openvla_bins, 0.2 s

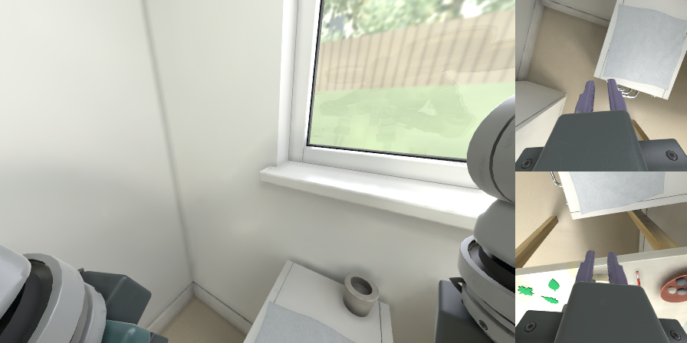R 170 212 117, 16 96 24, 70 -28 66, 18. L -87 191 159, 10 77 63, 99 0 -15, 18. Head -14 20. Camera 476, 0 -94 -34

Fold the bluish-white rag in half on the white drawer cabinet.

117 126 119 122 108 115 59 134 124 129 147 150 133 58 128 128
